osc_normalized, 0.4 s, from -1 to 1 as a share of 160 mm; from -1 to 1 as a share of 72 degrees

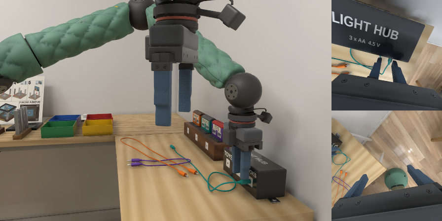R 739 48 258, 0 0 -100, 0 -100 0, 110. L 837 324 60, 2 1 -100, 53 -85 0, 29. Base. Camera 847 -340 325, -30 94 -17, 95 31 0

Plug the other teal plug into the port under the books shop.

[-0.004, 0.001, 0.003, 0.000, 0.000, 0.000, -1.00, -0.406, 0.441, 0.060, 0.005, 0.000, 0.321, 0.48, 0.000, 0.000, 0.000]
